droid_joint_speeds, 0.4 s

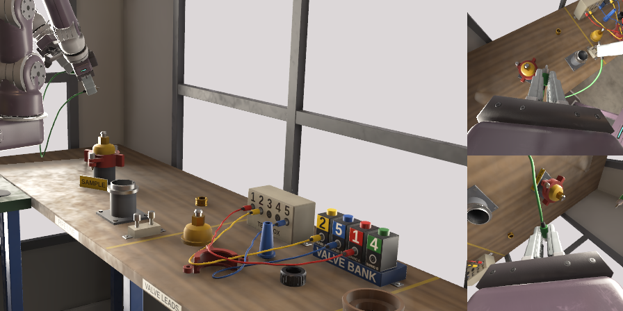R joints -23 -9 20 135 -29 -4 79, 384 -42 364, 54 27 -80, 30 83 48, 14. L joints 12 -1 23 112 58 44 70, 445 137 403, 38 -53 -76, -82 -58 -1, 14. Torso joints 869. Base. Camera -833 -1654 631, 74 63 -23, 66 -75 3

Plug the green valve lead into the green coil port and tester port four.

[0.23, 0.13, 0.09, -0.40, 1.07, -0.50, -2.38, 1.00, 0.61, -0.03, -0.10, -0.02, -0.11, 0.03, 0.23, 1.00, -0.008, 0.000, 0.000, 0.000]
